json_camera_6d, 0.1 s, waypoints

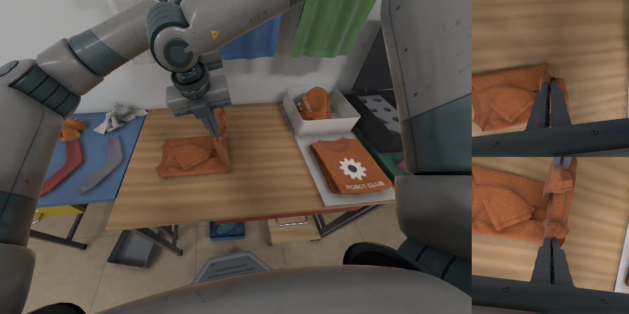R -60 -74 486, 14 40 91, 98 -20 -6, 2. L -77 -191 579, 19 54 82, 98 -20 -9, 4. Base. Camera 536, 0 -61 -79
{"right": {"position": [-0.060, -0.074, 0.486], "rotation": [-0.153, -0.896, 0.418, 0.979, -0.196, -0.062], "gripper": 0.002}, "left": {"position": [-0.077, -0.191, 0.579], "rotation": [-0.121, -0.816, 0.565, 0.975, -0.204, -0.086], "gripper": 0.004}, "base": [0.000, 0.000, 0.000]}

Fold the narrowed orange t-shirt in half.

{"right": {"position": [-0.085, -0.068, 0.490], "rotation": [-0.153, -0.896, 0.418, 0.979, -0.196, -0.063], "gripper": 0.000}, "left": {"position": [-0.102, -0.185, 0.582], "rotation": [-0.121, -0.816, 0.565, 0.975, -0.205, -0.087], "gripper": 0.000}, "base": [0.000, 0.000, 0.000]}
